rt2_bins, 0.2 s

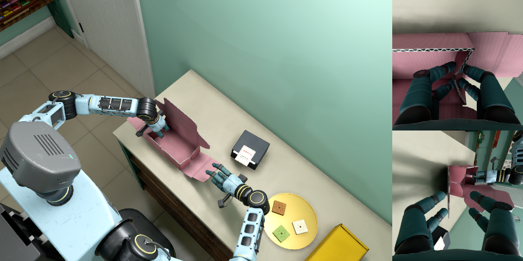R 466 -176 113, 5 89 -46, -7 46 88, 43, tips 18 -30 131, 19 29 131, -19 30 131, -19 -28 131. L 479 144 44, 19 0 -98, 4 100 0, 0, tips 17 4 128, 19 -9 127, -19 -5 129, -19 8 129. Base. Camera 103 -404 1270, 34 31 -89, 68 -74 1

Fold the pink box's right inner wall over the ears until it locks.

0 128 119 122 129 129 128 157 128 128 128 128 128 128 128 128 128 128 128 128 128 128 128 128 128 128 255 128 128 128 128 128 128 128 128 128 128 128 128 128 128 128
